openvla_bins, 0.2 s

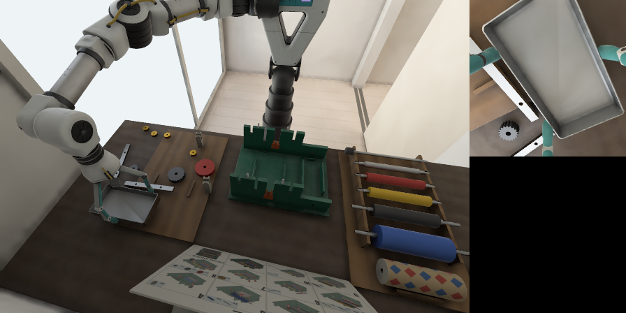R -330 127 665, 4 63 78, -95 26 -17, 128, tips 0 -69 200, 63 36 200, -60 35 199. Base. Camera 644, -4 -63 -77

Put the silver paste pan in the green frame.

133 105 102 128 127 127 164 128 128 128 128 128 128 128 128 128 128 128 128
